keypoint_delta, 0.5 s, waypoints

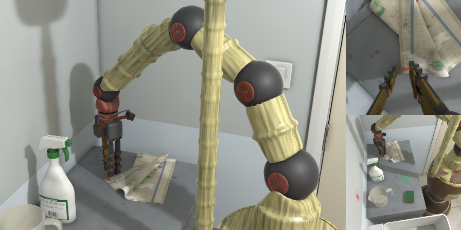R -185 916 1512, 1 100 0, 61 -1 -79, 31. Camera 960, 1 43 90, 100 -2 0

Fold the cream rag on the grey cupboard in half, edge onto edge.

R502524500499499500498499500
